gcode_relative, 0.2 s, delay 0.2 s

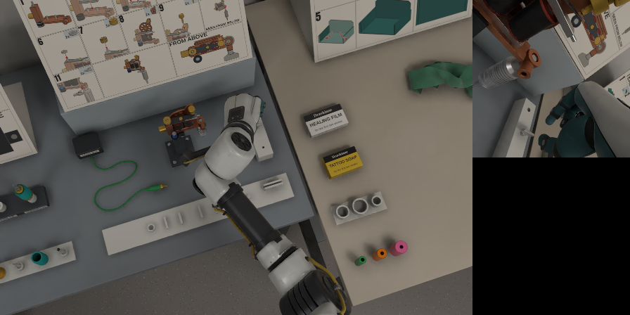R 477 -573 113, -17 -35 -92, 77 -63 10, 6, tips 15 31 124, 16 62 125, 6 44 75, -10 40 66, -21 39 59. Base. Camera 200 -209 1327, 19 -22 -96, -75 -66 0

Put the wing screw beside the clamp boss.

G91 G1 X-0.7 Y-5.6 Z-8.8 A-1.8 B4.0 C2.1 S6.2
